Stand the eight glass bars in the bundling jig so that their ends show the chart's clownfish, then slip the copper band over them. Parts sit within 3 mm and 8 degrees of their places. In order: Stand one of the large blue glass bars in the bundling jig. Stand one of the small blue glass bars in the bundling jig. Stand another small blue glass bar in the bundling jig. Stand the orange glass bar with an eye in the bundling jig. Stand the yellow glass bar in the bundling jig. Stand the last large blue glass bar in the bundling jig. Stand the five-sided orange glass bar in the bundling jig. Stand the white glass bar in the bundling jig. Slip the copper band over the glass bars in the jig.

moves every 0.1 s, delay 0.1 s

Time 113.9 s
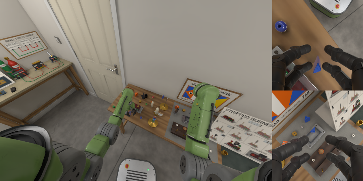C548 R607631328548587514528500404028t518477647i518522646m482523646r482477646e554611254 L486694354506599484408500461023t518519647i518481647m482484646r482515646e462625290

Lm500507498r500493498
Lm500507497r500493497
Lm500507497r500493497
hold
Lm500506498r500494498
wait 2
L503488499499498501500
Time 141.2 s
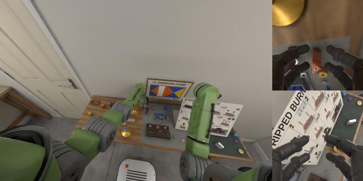C548 R607631328548587514528500404028t518477647i518522646m482523646r482477646e554610253 L523696377525596492531500595029t518522647i518478647m482477647r482522647e478612314

Lm500503501r500496501
Lm500508498r500492498
Lr500492498
Lm500508498r500492498
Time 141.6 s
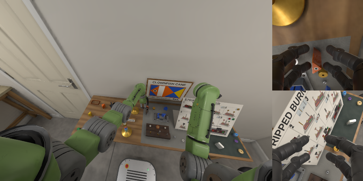C548 R607631328548587514528500404028t518477647i518522646m482523646r482477646e554610253 L523696377525596492531500595029t518522647i518478647m482482646r482517646e478613314

Lm500508497r500492497
hold
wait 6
L500499498
hold
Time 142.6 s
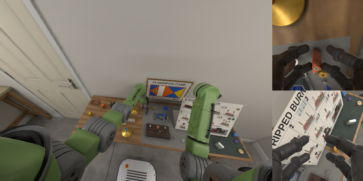C548 R607631328548587514528500404028t518477647i518522646m482523646r482477646e554610253 L523696377525596492531500595029t518522647i518478647m482485645r482514645e478613314

hold
hold
L499487499
L499473499
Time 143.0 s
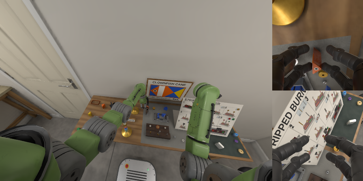C548 R607631328548587514528500404028t518477647i518522646m482523646r482477646e554610253 L523696376525596492531500595029t518522647i518478647m482485645r482514645e478613314

L499464498
L498461497500498500500
L499466496499490499500
L500474494499483499500
